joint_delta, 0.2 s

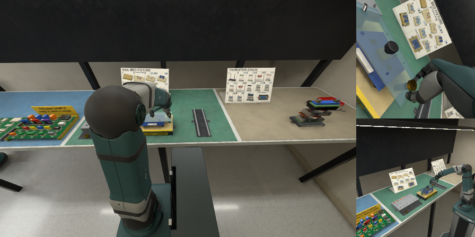R joints 99 8 117 15 -24, -20 -512 127, -26 -5 -97, 18 -98 0, 19, tips 15 22 124, 15 71 125, 6 42 70. Torso joints 609. Base. Head -92 43. Camera -62 90 648, -2 -73 -68, -100 3 0

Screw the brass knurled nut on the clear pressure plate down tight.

R504502491518570501t500500500i500500500m500500502
